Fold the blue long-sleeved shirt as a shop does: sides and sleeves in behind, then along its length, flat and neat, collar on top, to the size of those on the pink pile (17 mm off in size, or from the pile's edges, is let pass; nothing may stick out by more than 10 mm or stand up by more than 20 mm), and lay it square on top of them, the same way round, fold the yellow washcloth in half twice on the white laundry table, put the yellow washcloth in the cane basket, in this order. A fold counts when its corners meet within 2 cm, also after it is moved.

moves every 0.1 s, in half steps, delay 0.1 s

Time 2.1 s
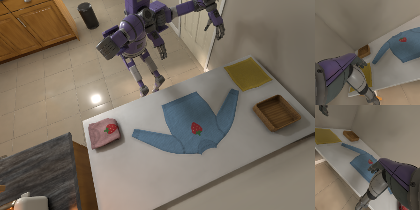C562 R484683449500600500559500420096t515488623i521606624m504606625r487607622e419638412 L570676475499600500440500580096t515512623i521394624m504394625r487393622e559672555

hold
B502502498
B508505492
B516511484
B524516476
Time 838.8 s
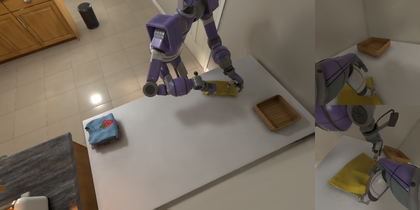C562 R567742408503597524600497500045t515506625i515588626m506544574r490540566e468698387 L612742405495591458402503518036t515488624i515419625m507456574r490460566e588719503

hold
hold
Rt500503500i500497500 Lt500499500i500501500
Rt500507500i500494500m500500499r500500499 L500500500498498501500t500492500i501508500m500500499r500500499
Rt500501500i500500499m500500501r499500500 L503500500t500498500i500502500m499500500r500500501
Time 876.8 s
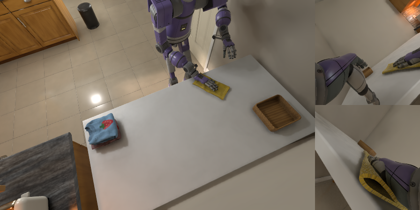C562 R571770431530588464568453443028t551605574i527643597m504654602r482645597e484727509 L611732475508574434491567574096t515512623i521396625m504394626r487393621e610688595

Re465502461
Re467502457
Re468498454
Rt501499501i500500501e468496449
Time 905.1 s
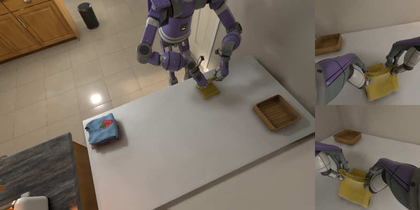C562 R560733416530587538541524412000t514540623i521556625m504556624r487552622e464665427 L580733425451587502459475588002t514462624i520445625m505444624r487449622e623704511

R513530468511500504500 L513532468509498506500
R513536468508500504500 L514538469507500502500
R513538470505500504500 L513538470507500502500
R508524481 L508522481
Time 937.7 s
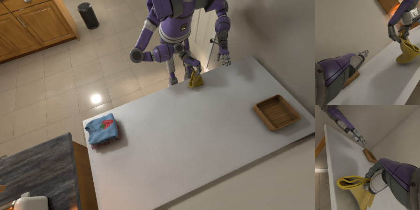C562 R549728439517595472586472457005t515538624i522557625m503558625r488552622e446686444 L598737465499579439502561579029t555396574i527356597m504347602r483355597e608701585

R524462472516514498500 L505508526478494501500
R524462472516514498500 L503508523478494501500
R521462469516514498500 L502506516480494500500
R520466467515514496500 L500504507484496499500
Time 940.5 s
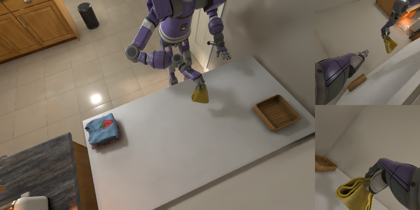C562 R546704390541574447546433441005t513539623i522558626m504560627r488552622e440682445 L599738469502567426498574567029t555396574i527356597m504347602r483355597e593703591

R503498500
hold
hold
hold
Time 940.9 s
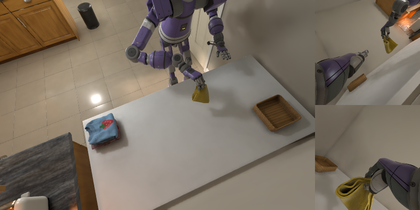C562 R546703390541574447546433441005t513539623i522558626m504560627r488552622e441682445 L599738469502567426498574567029t555396574i527356597m504347602r483355597e593703591

hold
hold
hold
hold
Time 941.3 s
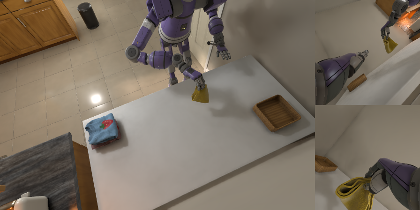C562 R546703390541574447546433441005t513539623i522558626m504560627r488552622e441682445 L599738469502567426498574567029t555396574i527356597m504347602r483355597e593703591

hold
hold
hold
hold
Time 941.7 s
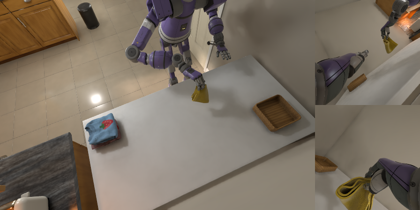C562 R546703390541574447546433441005t513539623i522558626m504560627r488552622e441682445 L599738469502567426498574567029t555396574i527356597m504347602r483355597e593703591

hold
hold
hold
hold
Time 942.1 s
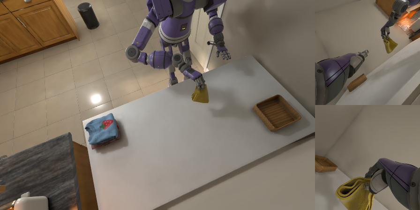C562 R546703390541574447546433441005t513539623i522558626m504560627r488552622e441682445 L599738469502567426498574567029t555396574i527356597m504347602r483355597e593703591

hold
hold
hold
hold
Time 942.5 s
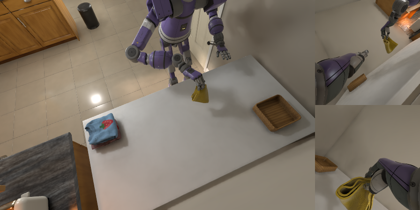C562 R546703390541574447546433441005t513539623i522558626m504560627r488552622e441682445 L599738469502567426498574567029t555396574i527356597m504347602r483355597e593703591

hold
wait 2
B501500501
B504500508
B509502520
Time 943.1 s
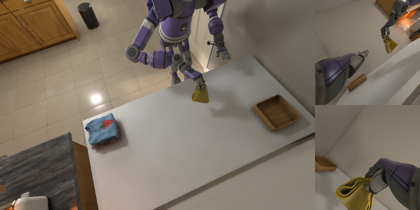C562 R547703389542574448546433442005t513539623i522558626m504560627r488552622e442682444 L600738469503567426497574567029t555396574i527356597m504347602r483355597e592703591

B516503534
B522504545
B526505555
B530507564
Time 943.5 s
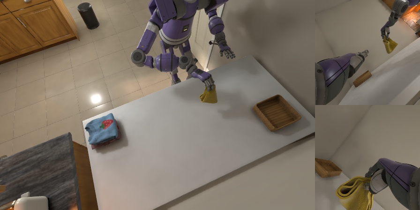C562 R567703386547574453552433447005t514539623i522558626m504560627r488552622e459682426 L610738471511567427490574566029t555396574i527356597m504347602r483355597e589703592

B532508570
B534508573
B534508574
B534508574
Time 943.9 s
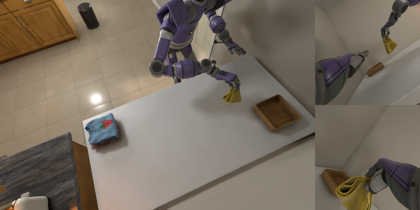C562 R611703388557574465564433462005t515539623i522558626m504560627r488552622e493682403 L633738481528567431474574562029t555396574i527356597m504347602r483355597e584703593

B532507568
B529506562
B525506554
B520504542
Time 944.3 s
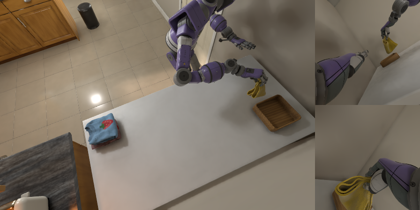C562 R645704397562575477570433474005t515539623i522559626m504559627r488552622e527682389 L649739492541567438463574556029t555396574i527356597m504347602r483355597e579703593

B514503531
R497498500 B508502518
Rt503526488
hold
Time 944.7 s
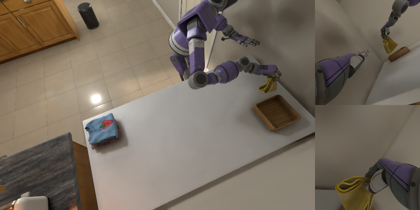C562 R656703401564575481572433479005t516539623i522559626m504559626r488552622e538682385 L653739497544567441459574553029t555396574i527356597m504347602r483355597e577703593

hold
hold
hold
hold
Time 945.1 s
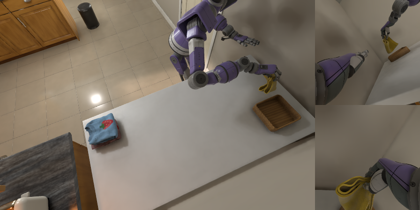C562 R655703401564574481571433479005t516539623i522559626m504559626r488552622e537682386 L653738497544567441460574554029t555396574i527356597m504347602r483355597e577703593

hold
hold
hold
hold
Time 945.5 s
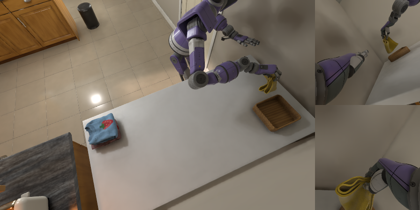C562 R655703401564574481571433479005t516539623i522559626m504559626r488552622e538682386 L653738497545567441460574554029t555396574i527356597m504347602r483355597e577703592

hold
hold
hold
hold
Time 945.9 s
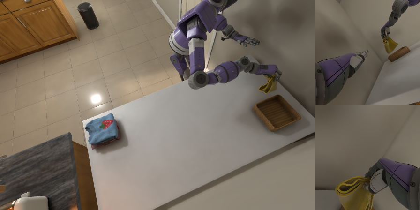C562 R656703401564574481571433479005t516539623i522559626m504559626r488552622e538682386 L653738497545567441460574554029t555396574i527356597m504347602r483355597e577703592

hold
hold
hold
hold
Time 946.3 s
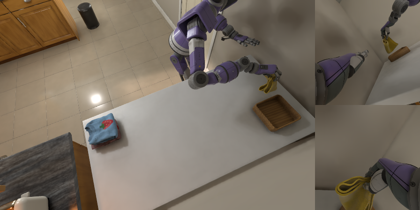C562 R656703401564574481571433479005t516539623i522559626m504559626r488552622e538682386 L653738497544567441460574554029t555396574i527356597m504347602r483355597e577703592

hold
hold
hold
hold
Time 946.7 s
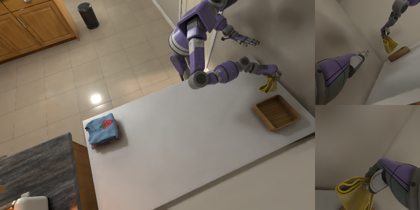C562 R656703401564574481571433479005t516539623i522559626m504559626r488552622e538682386 L653738497544567441460574554029t555396574i527356597m504347602r483355597e577703592

hold
hold
hold
hold
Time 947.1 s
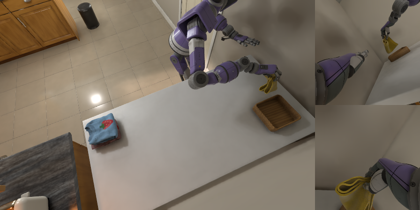C562 R656703401564574481571433479005t516539623i522559626m504559626r488552622e538682386 L653738497544567441460574554029t555396574i527356597m504347602r483355597e577703592

R502500493
R502500486500498500500
R503500480500496500500
R504500479
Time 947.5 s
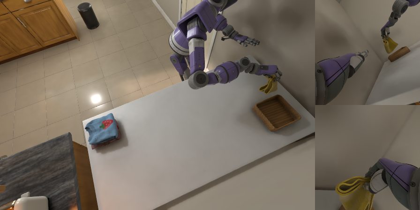C562 R656703399564575481572433480005t516539623i522559626m504559626r488552622e537681385 L653738497544567441460574554029t555396574i527356597m504347602r483355597e577703592

R506500475499496498500
R507500472499496498500
R507500472500496500500
R508500471502496499500
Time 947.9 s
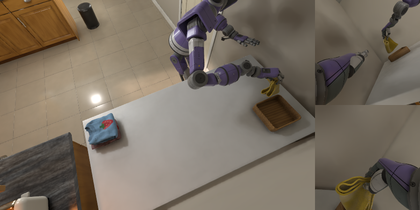C562 R657703394565574483572433482005t516539623i522559626m504559626r488552622e536679384 L653738497544567441460574554029t555396574i527356597m504347602r483355597e577703592

R509502468502496499500
R507502467499496498500
R506502465499494498500
R508502464500494500500
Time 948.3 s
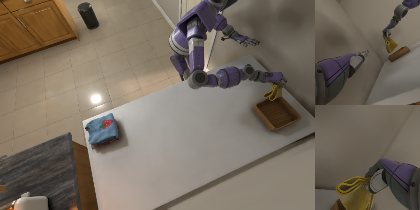C562 R659704387566574485572432484005t516539623i522559626m504559626r488552622e536678384 L653738497544567441460574554029t555396574i527356597m504347602r483355597e577703592

R508502464500494500500
R509502463499494498500
R509504463499496498500
R509504463502496499500
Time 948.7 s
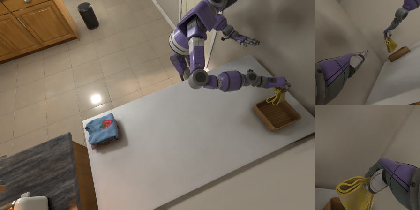C562 R661704379567573488572432488005t516539623i522559626m504559626r488552622e538676383 L653738497545567441460574554029t555396574i527356597m504347602r483355597e577703592

R509504463502494499500
R509506463499494498500
R510506460499494498500
R508510458500494500500
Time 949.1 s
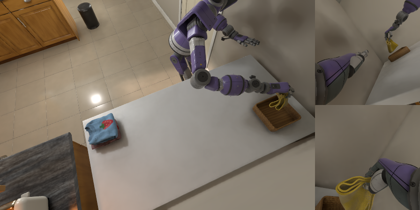C562 R663706369568573492572431491005t516539623i522559626m504559626r488552622e541675383 L653738497545567441460574554029t555396574i527356597m504347602r483355597e577703592

R508512458499494498500
R509514463499494498500
R507516467500494500500m501489495
R508516471500494500500
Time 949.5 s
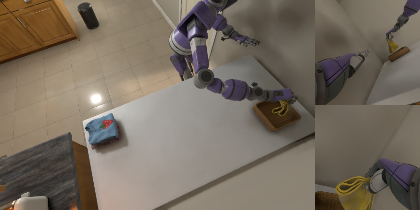C562 R665708362569572494572431494005t517539623i522559626m504559626r488552622e546675383 L653738497545567441460574554029t555396574i527356597m504347602r483355597e577703592

R506518475499496498500
R505520481
R503522485500498500500
R504522489
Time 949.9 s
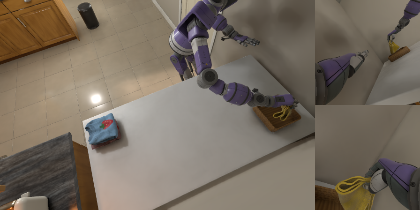C562 R667713357569572496572431497005t517539623i522559626m504559626r488552622e550677384 L653738497545567441460574554029t555396574i527356597m504347602r483355597e577703592

R504524489
R503526490
R501526492
R502524496500498500500
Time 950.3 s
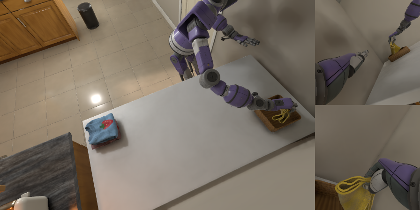C562 R667718355569572496572431497005t517539623i522559626m504559626r488552622e554680386 L653738497544567441460574554029t555396574i527356597m504347602r483355597e577703592

R500522497
R502518499
R500510497
hold
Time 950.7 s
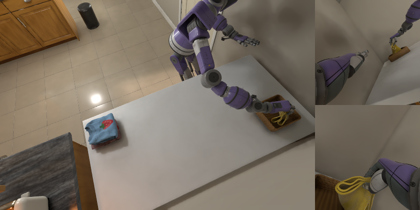C562 R668723354569572497572431497005t517539623i522559626m504559626r488552622e556682387 L653738497544567441460574554029t555396574i527356597m504347602r483355597e577703592

hold
hold
hold
hold
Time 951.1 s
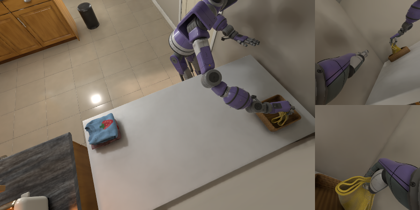C562 R668723354569572497572431497005t517539623i522559626m504559626r488552622e556682387 L653738497544567441460574554029t555396574i527356597m504347602r483355597e577703592

hold
R502502493500500497500
R504504489
R506506488501500494500
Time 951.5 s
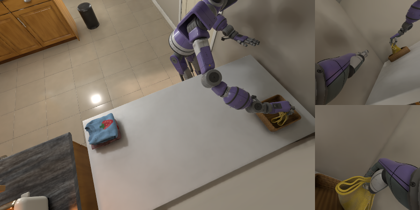C562 R668723353570571497571430497005t517539623i522559626m504559626r488552622e558683388 L653738497544567441460574554029t555396574i527356597m504347602r483355597e577703592

R505506486
R503510490499500496500
R501510492499500496500
R502512496499500496500
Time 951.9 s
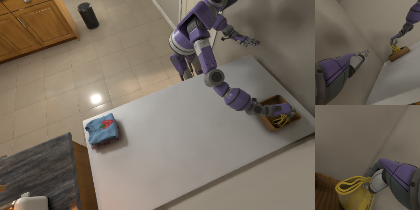C562 R669725351572569497569428497005t517539623i522559626m504559626r488552622e562685390 L653738497545567441460574554029t555396574i527356597m504347602r483355597e577703592

R500512497500500497500
R498516501500500497500
R498516501
R500514503
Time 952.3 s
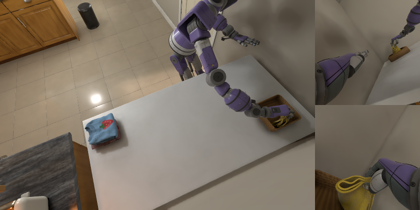C562 R669728350574567497567426497005t517540623i522559626m504559627r488552622e565687392 L653738497544567441460574554029t555396574i527356597m504347602r483355597e577703592

R498510504
R498508507500504500500
R497506510
R494506512500504500500
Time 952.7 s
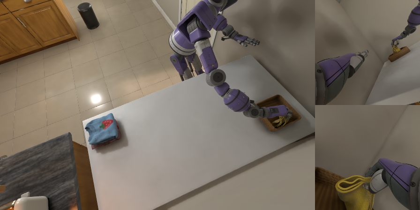C562 R668730352574567496567426496005t517540623i522559626m504559627r488552622e562689393 L653738497544567441460574554029t555396574i527356597m504347602r483355597e577703592

R495504514501506502500
R495504516500506503500
R494502515500504503500
R494504515501504502500
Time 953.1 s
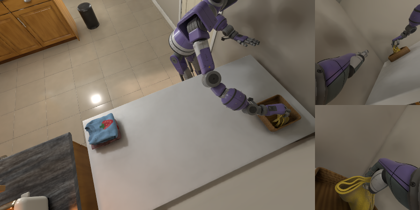C562 R667731355572569493568427493005t517540623i522559626m504559627r488552622e556691392 L653738497544567441460574554029t555396574i527356597m504347602r483355597e577703593

R495506514500506500500
R497506512500506500500
R496504511500504503500
R494504509500504503500
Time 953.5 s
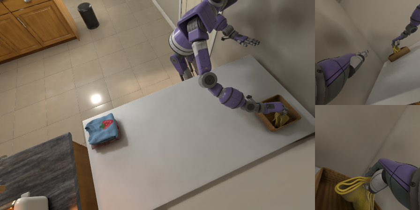C562 R666732357571569490569428490005t517540623i522559626m504559627r488552622e553693393 L653738497544567441460574554029t555396574i527356597m504347602r483355597e577703593

R497506510501504502500
R497506510501504502500
R497504510501506502500
R498506507500506503500
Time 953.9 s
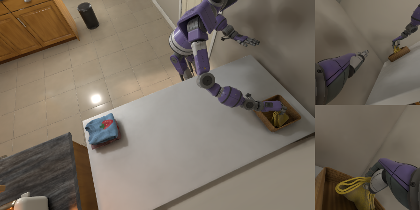C562 R665733359570571488570429487005t516539623i522559626m504559627r488552622e550695394 L653738497544567441460574554029t555396574i527356597m504347602r483355597e577703593

R498506507500504503500
R498504507500504500500
R498506507501504502500
R498506507501504502500
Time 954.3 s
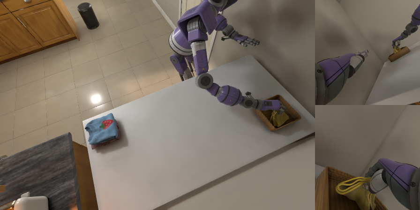C562 R665735361568572486570430485005t516539623i522559626m504559627r488552622e549697395 L653738497544567441460574554029t555396574i527356597m504347602r483355597e577703592

R499504506500504503500
R499506506500504503500
R499504506500504500500
R498504504500502500500
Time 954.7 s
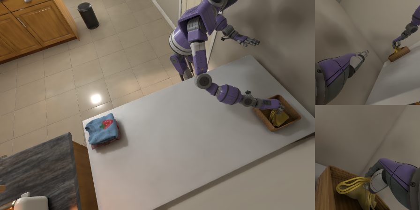C562 R664736362567573484571431483005t516539623i522559626m504559627r488552622e548699397 L653738497544567441460574554029t555396574i527356597m504347602r483355597e577703592

hold
hold
hold
hold
R503498500500502500500
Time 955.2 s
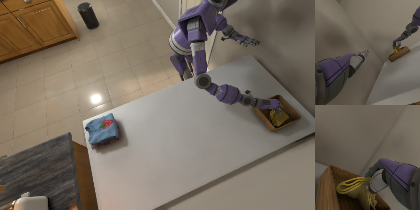C562 R664736362566573484571432482005t516539623i522559626m504559627r488552622e548699397 L653738497544567441460574554029t555396574i527356597m504347602r483355597e577703592

R504500502502504499500
R504500502
R504500502501504502500
R504500502501504502500
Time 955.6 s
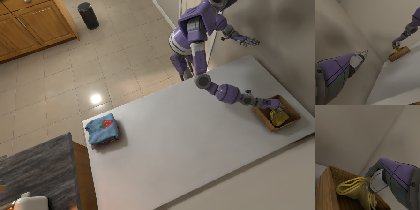C562 R665736362566573482570432479005t516539623i523559626m504559627r488552622e548700398 L653738497545567441460574554029t555396574i527356597m504347602r483355597e577703592

R502500503502504499500
R502500503502504499500
R502502503503504500500
R503500500503504500500
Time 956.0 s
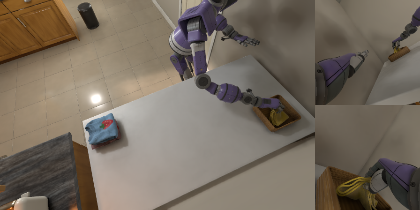C562 R666736363565573482569432476005t516539623i523559626m504559627r488552622e549702399 L653738497545567441460574554029t555396574i527356597m504347602r483355597e577703592

R503500500502506499500
R504500502500506500500
R502500503501504502500
R502500503503504500500
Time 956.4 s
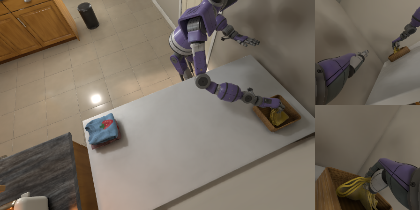C562 R666736363565574480569433473005t516539623i523559626m504559627r488552622e549703401 L653738497545567441460574554029t555396574i527356597m504347602r483355597e577703592

R501500502502504499500
R501500502502506499500
R501500502503506500500
R501502502503506500500
